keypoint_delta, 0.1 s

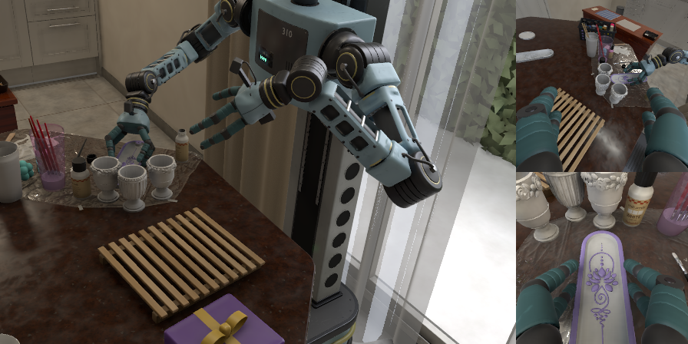R -288 758 1258, -6 64 -77, -100 0 8, 57, tips 19 -38 131, 19 36 131, -19 43 131, -19 -43 131. L -54 501 1005, -78 57 28, 26 -12 96, 112, tips 19 66 131, 19 -66 131, -19 -66 131, -19 66 131. Camera 786, 4 52 85, 100 -8 0

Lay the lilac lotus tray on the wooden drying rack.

R500500500504499500495499500t500499500i500502500m500487499r500512500 L500500500500500500500500500
